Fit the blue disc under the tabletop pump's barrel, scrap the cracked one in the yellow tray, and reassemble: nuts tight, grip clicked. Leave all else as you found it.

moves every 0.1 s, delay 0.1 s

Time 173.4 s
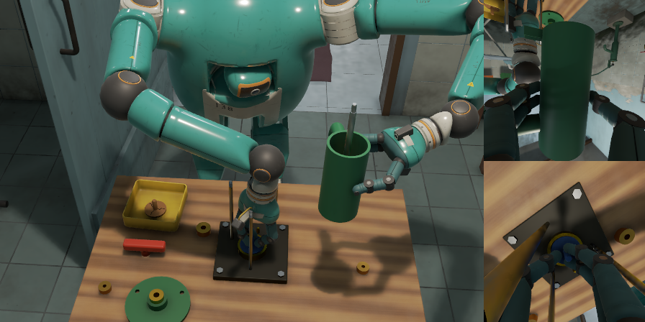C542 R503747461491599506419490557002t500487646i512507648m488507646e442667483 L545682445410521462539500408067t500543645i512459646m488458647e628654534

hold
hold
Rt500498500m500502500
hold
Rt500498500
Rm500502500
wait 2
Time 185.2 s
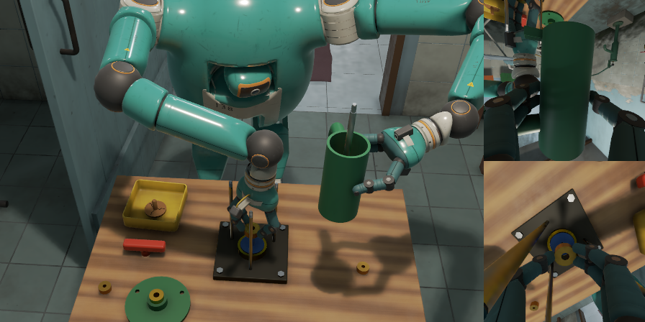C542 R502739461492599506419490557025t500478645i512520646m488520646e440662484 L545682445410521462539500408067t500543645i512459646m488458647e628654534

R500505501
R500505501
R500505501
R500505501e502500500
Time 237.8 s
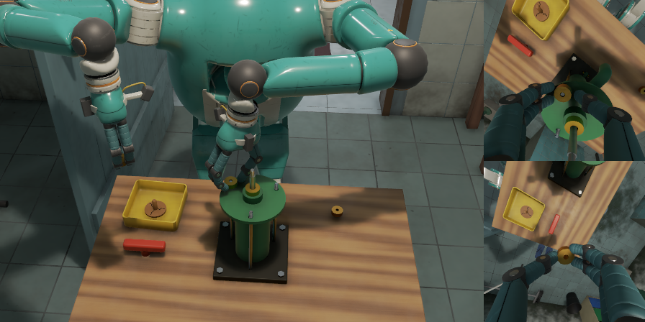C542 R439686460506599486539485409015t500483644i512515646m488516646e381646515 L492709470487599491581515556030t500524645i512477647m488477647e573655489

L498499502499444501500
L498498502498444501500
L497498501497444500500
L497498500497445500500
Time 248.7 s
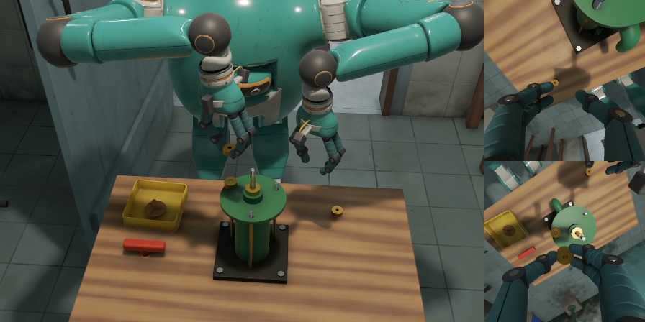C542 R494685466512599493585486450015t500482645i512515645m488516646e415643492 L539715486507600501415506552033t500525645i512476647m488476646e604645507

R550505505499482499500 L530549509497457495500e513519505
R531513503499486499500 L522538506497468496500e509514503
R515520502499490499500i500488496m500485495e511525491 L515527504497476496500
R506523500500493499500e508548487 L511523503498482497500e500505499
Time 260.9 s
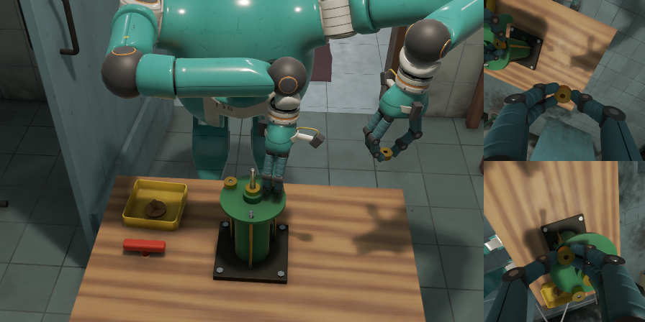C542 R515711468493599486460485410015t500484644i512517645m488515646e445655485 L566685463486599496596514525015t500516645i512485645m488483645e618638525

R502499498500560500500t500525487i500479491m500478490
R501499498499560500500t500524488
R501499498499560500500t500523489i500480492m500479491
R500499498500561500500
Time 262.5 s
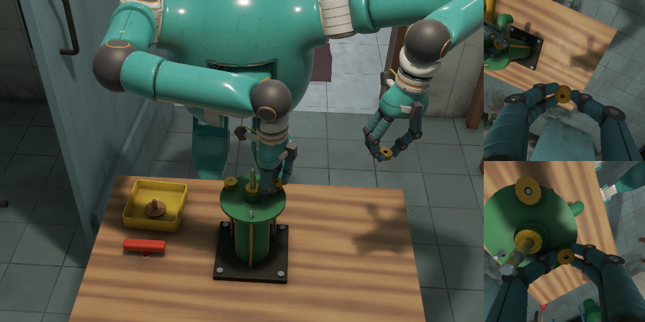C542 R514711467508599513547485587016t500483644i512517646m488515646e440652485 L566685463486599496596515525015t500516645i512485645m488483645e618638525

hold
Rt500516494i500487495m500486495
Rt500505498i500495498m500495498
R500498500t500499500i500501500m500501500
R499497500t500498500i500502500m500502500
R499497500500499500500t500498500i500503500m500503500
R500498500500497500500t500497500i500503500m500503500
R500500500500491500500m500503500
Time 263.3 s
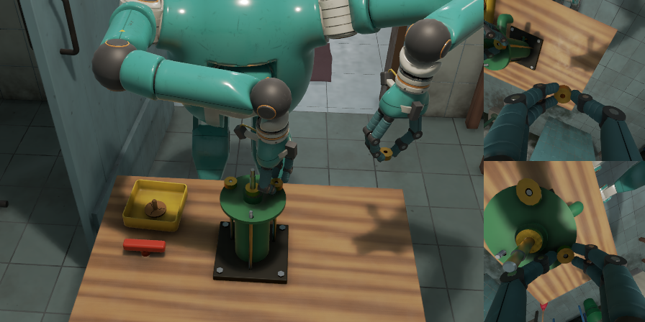C542 R514710467508599513547485587022t500480645i512520646m488518647e440652486 L566685463486599496596515525015t500516645i512485645m488483645e618638525

R501500500500472500500i500502500m500504500
R502500500501452500500t500498500i500502500
R503500500501442500500
R503500500501440500500t500498501
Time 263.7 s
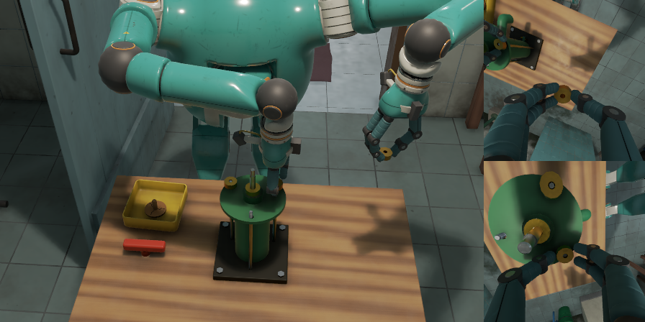C542 R514710467504599515520485597027t500478645i512522646m488522647e444653485 L566685463486599496596514525015t500516645i512485645m488483645e618638525

R502499501501440501500i500501500m500501500
R502499501501439501500
R502498502501439502500
R501497502501439502500
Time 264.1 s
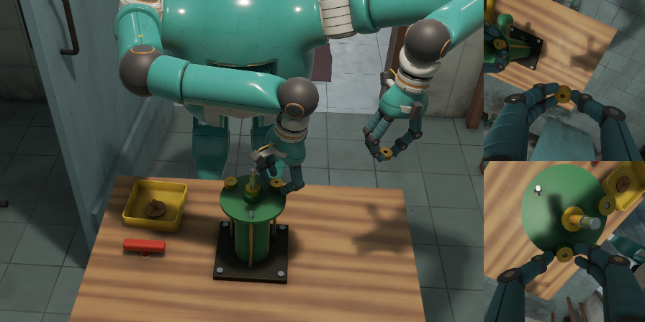C542 R515710467487598513430482569031t500476646i512524646m488524647e453655486 L566685463486599496596514525015t500516645i512485645m488483645e618638525

R501497503501440502500e505489503
R500498503500440502500e501482504
R500499503500440502500
R499501503500440501500
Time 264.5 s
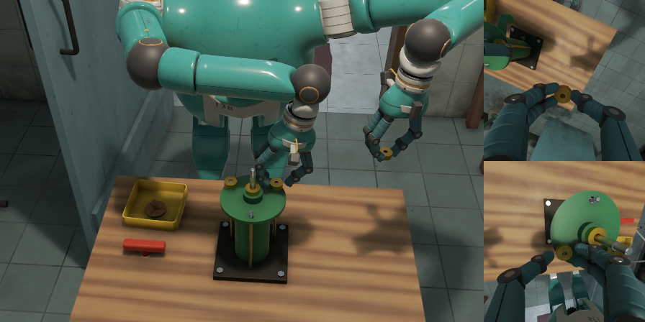C542 R515709467479598497403479489031t500476646i512524646m488524647e455651487 L566685463486599496596515525015t500516645i512485645m488483645e618638525

R498500502501440499500
R497502501502440499500
R497502500503440499500
R497502500503440499500e473506497
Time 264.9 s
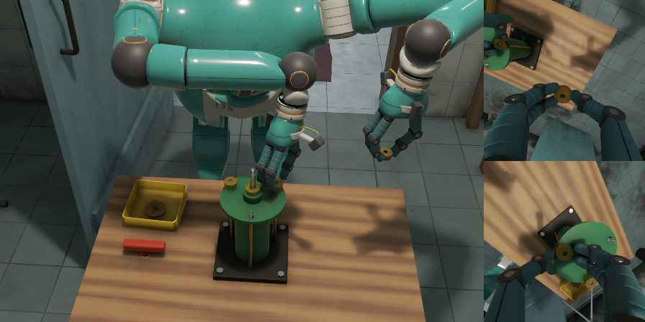C542 R515709468489598482447479418031t500476646i512524646m488524647e448651486 L566685463486599496596515525015t500516645i512485645m488483645e618639525

R497502500503440499500
R498502500503440500500
R498502499502440501500
R498501498501444501500
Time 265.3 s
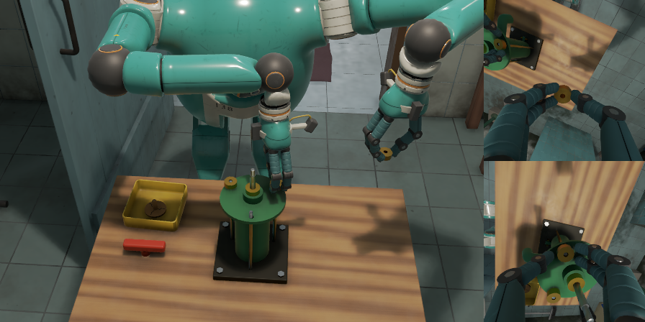C542 R514710468506599484531483406031t500476646i512524646m488524647e437655485 L566685463486599496596515525015t500516645i512485645m488483645e618639525

R499501499501464501500
R500500500501486500500
hold
hold
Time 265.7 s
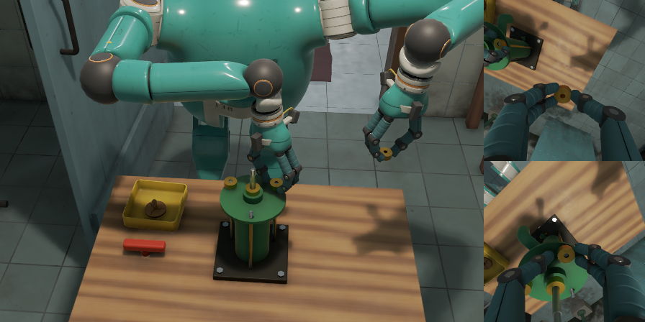C542 R514710468512599490575485436031t500476646i512524646m488524647e434658484 L566685463486599496596515525015t500516645i512485645m488483645e618639525

R500501500t500504500i500496500m500496500
R500502500500501500500t500505500m500495500
Rt500505500i500496500m500495500
R500501500500502500500t500504500i500496500m500495500 Li500514495m500518492
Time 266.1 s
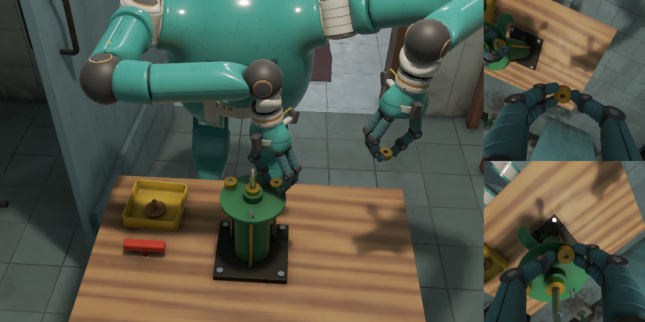C542 R514711468512599490575484435025t500479646i512521646m488521647e433658484 L566685463486599496596515525015t500516645i512485645m488483645e618639525

R500501500500503500500t500501500i500499500m500499500
R500501500500508501500t500512495i500492497m500491496
R501501501500528501500t500523489i500483494m500482493
R502501501500548500500t500527486i500480492m500478491
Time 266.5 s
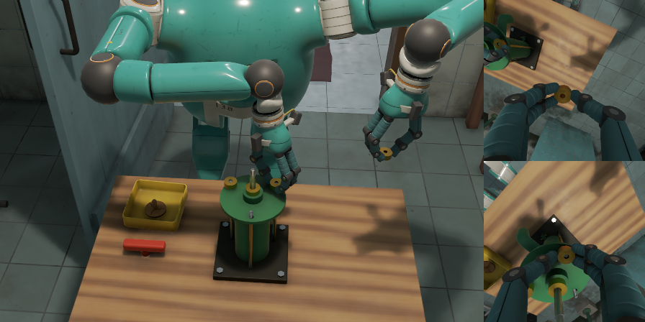C542 R514711468510599489567485428018t500483645i512518646m488518646e434658484 L566685463486599496596514525015t500516645i512484645m488484645e618639525

R502500501499558500500t500525487
R502500500500560500500m500478491
R502500499500561500500t500524488
R502500499500561500500m500479491
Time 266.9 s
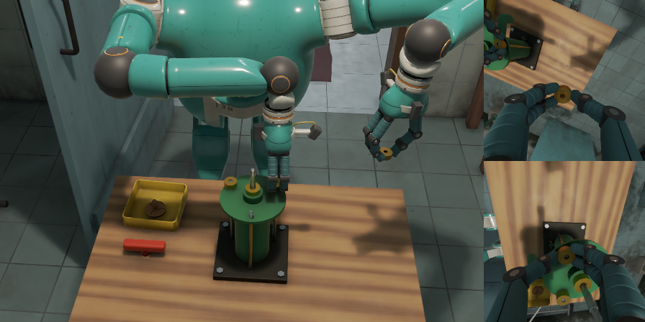C542 R515711468499599485491485402016t500484644i512516645m488518646e440655485 L566685463486599496596514525015t500516645i512484645m488484645e618639525

R501500499499561500500
R501500499499560500500t500523489i500483494m500480492
R501500498500560500500
R500500498500561500500t500522489
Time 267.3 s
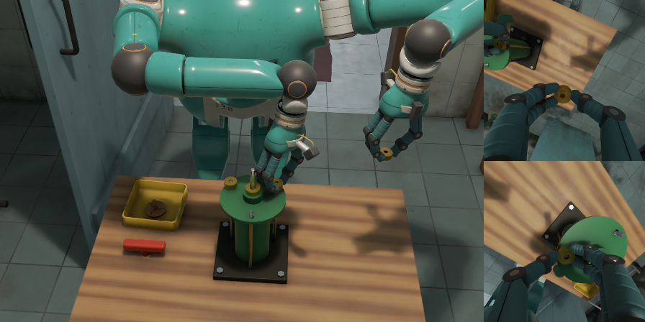C542 R515711468488599490424485436016t500484644i512516646m488517646e448654485 L566685463486599496596514525015t500516645i512484645m488484645e618639525

R499500498500561500500i500484493
R499500498500560501500
R499500498500560501500t500521490i500485494m500482493
R498500499500560500500
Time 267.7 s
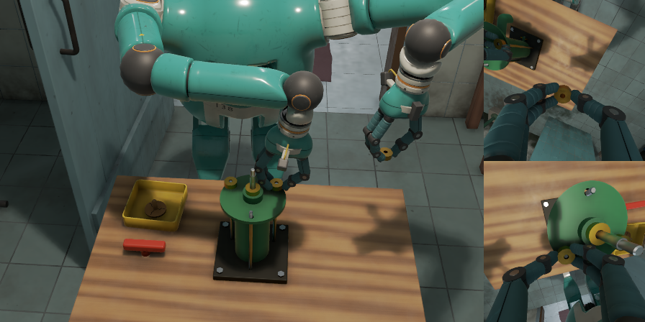C542 R515711467485599503403485519016t500484644i512516646m488517646e453654486 L566685463486599496596514525015t500516645i512484645m488484645e618639525

R498500499500560500500
R497500499500561500500e488494499
R497500500500560500500
R497500500500560500500
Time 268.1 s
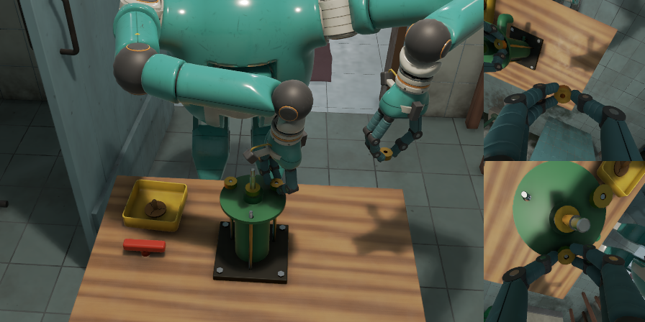C542 R515711466495599514464485592016t500484644i512516646m488517646e450654486 L566685463486599496596515525015t500516645i512484645m488484645e618639525

R497500501500560500500
R498500501500557500500t500520491
R499500501501536500500
R499500501501514500500
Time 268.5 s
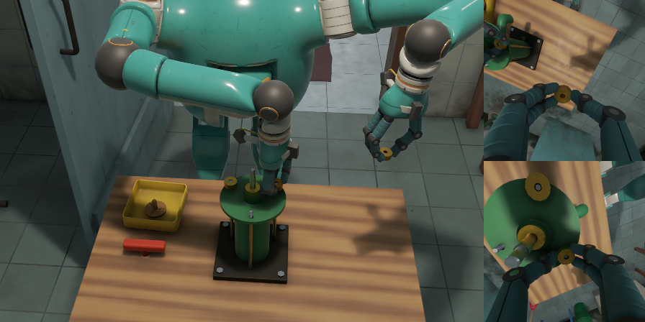C542 R514711467507599513543485589016t500484644i512516646m488517646e442651486 L566685463486599496596515525015t500516645i512484645m488484645e618639525

hold
hold
R500499501t500515494i500489496m500486495
R500498500t500505498i500496499m500495499
R500498500500499500500t500499500i500501500m500501500
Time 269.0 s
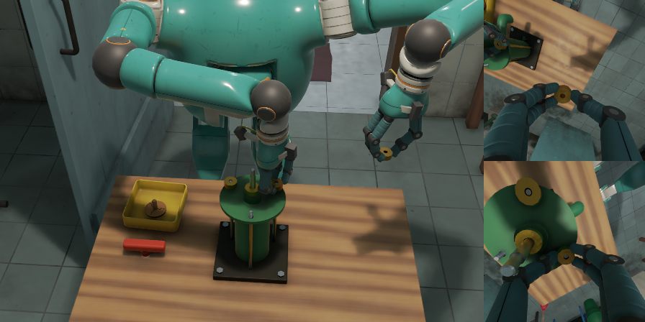C542 R514711467507599514548484587016t500483645i512516646m488518646e440651486 L566685463486599496596515525015t500516645i512484645m488484645e618639525

R500497500t500498500i500502500m500502500
R501498500500497500500t500497500i500503500m500503500
R501499500500491500500t500497500i500504500m500503500
R501500500500472500500
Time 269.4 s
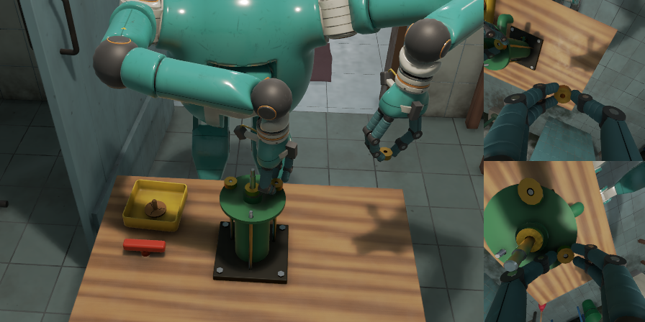C542 R514711467507599514546485588022t500480645i512519646m488520647e441650486 L566685463486599496596514525015t500516645i512484645m488484645e618638525

R502500500500452500500t500498500
R503500500501442500500t500498500i500502500m500501499
R502499500501440500500t500498500
R502499501501439500500t500498501m500501500
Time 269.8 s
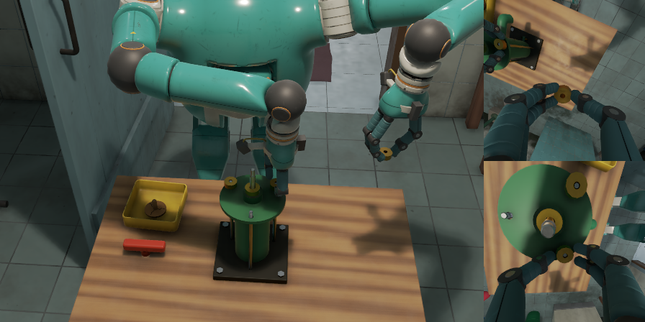C542 R515710467496599516477484596028t500477645i512522646m488523646e447653486 L566685463486599496596514525015t500516645i512484645m488484645e618638525

R502499501501439501500i500501500
R502498502502439502500
R502497502502440503500
R501498503501440503500
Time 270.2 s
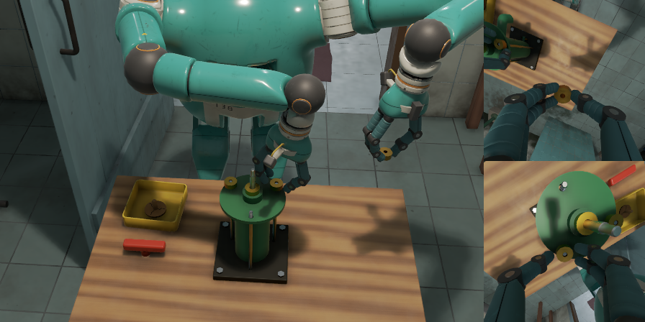C542 R515710467483598508411481542031t500476646i512523646m488524647e454654486 L566685463486599496596514525015t500516645i512484645m488484645e618638525

R500498503500440502500e499494501
R499499503500440501500
R499499502500440500500
R498501502501440499500
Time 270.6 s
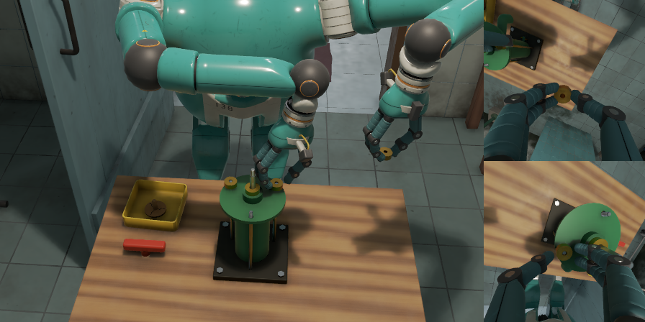C542 R515709468480598490412478458031t500476646i512523646m488524647e455653487 L566685463486599496596515525015t500516645i512484645m488484645e618639525

R497502502502440499500
R497503501503440499500e473502497
R498502500503439499500
R498502499503440499500
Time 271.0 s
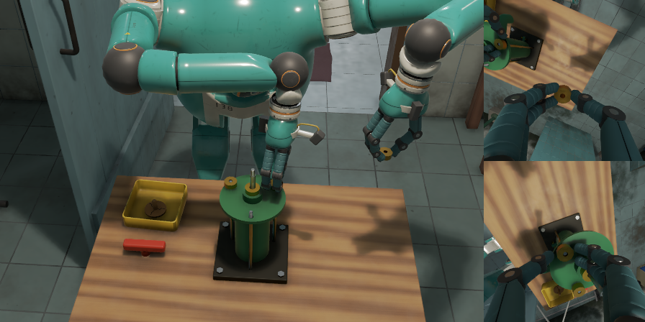C542 R515710468495598481477481405031t500476646i512523646m488524647e445653485 L566685463486599496596515525015t500516645i512484645m488484645e618638525

R497502499503440500500
R497501499502439501500
R498501499501443501500
R500501499501464500500
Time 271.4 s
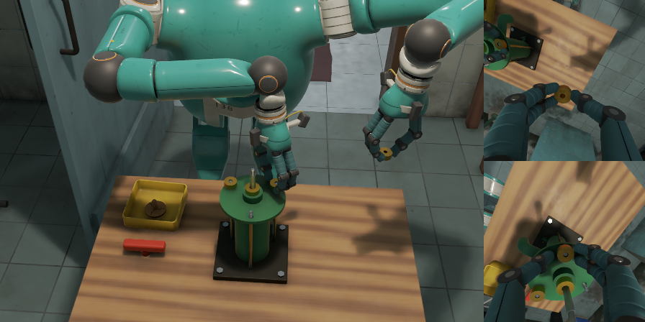C542 R514710468510599487560484421031t500476646i512523646m488524647e435657484 L566685463486599496596515525015t500516645i512484645m488484645e618638525

R500501499501487500500
R500500500
hold
Rt500505500i500497501m500496500
Rt500506500i500496501m500495500
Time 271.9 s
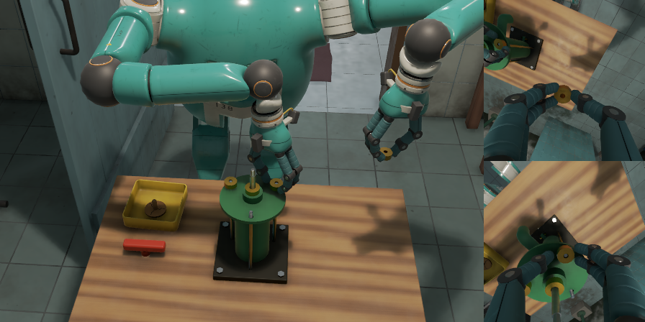C542 R514711468512599490575485435031t500476646i512523646m488524647e434660484 L566685463486599496596515525015t500516645i512484645m488484645e618638525

R500501500t500506500i500495500m500495500
Rt500502500i500497500m500498500
R500502500500501500500t500509497i500493498m500493498
R500502500500503500500t500516493i500487496m500488496
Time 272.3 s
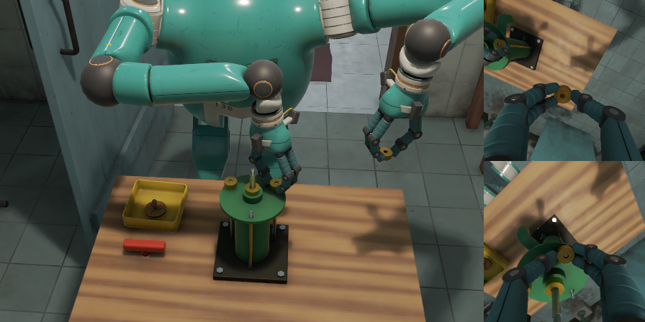C542 R514711468512599490575485435021t500481646i512519647m488519647e434660484 L566685463486599496596515525015t500516645i512484645m488484645e618638525

R500502500500509500500t500520491i500484494m500485494
R501501501500528501500t500517492i500486495m500487495
R502501501500548501500t500517493
R502501501499558500500t500516493i500487495
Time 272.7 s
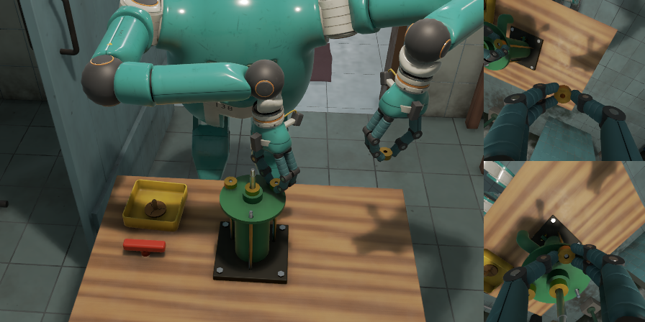C542 R514711468510599488561485422015t500484645i512517646m488517646e435659484 L566685463486599496596514525015t500516645i512484645m488484645e618638525

R502501500499561500500
R502501499500561500500m500488496e520491502
R502501499500561500500
R502501499500560500500
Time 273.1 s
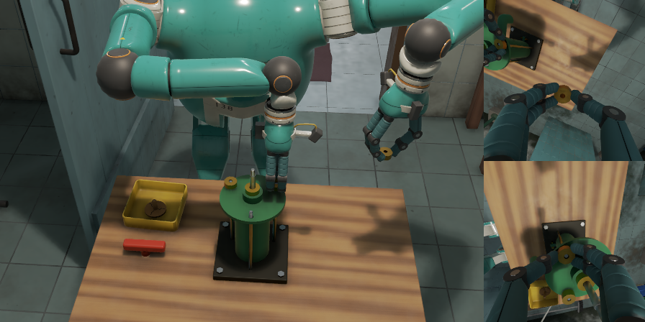C542 R515711468497599485480485403015t500484645i512517646m488517646e443655485 L566685463486599496596514525015t500516645i512484645m488484645e618638525

R501501498500560500500
R501501498500561500500
R500501498500561500500
R500501498500560501500
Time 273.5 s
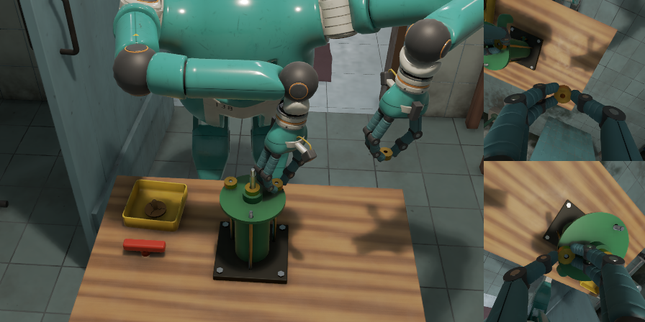C542 R515711468487599493412485455015t500484645i512517646m488517646e450654486 L566685463486599496596514525015t500516645i512484645m488484645e618638525

R499501498500560501500
R499500498499561500500
R498501498499561500500e495496500
R498501499500561500500
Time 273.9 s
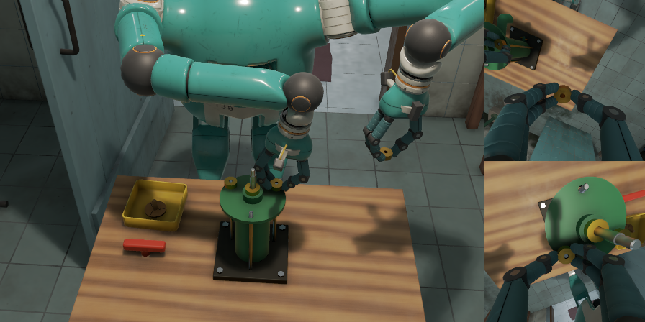C542 R515711467485599505406484529015t500484645i512517646m488517646e453655486 L566685463486599496596514525015t500516645i512484645m488484645e618638525

R498500499500560500500
R497501500501560500500
R497501500500560500500
R497501501500560500500
